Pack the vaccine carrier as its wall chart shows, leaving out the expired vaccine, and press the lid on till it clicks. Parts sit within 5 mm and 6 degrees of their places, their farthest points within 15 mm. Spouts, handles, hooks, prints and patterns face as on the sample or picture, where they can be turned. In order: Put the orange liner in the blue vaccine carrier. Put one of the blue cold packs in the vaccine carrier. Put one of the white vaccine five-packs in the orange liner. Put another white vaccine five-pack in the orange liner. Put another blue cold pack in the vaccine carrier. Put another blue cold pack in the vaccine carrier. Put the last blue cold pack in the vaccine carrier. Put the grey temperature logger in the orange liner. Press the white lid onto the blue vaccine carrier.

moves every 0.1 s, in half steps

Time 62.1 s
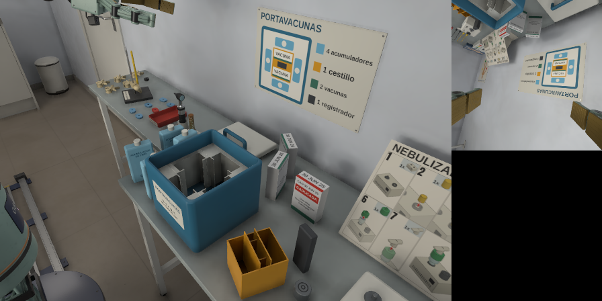C536 R454548474596526488511505599176e344424433

hold
R503504492
R510512479500500500460
R521526459500504502460
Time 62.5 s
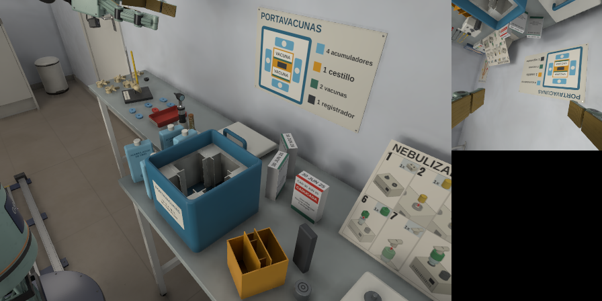C536 R456550471596526488512505599160e345424433

R533540441501508504460
R539552428503512509460
R539558419502518513460
R539560418503524517460
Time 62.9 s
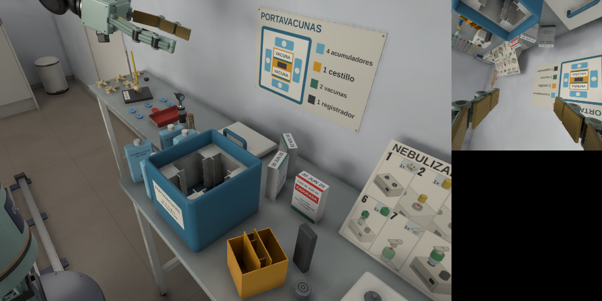C536 R464561455592533478522504598111e354426434

R541560420505528519460
R541560420507528519460
R540560422507528517465
R539562419509528518500
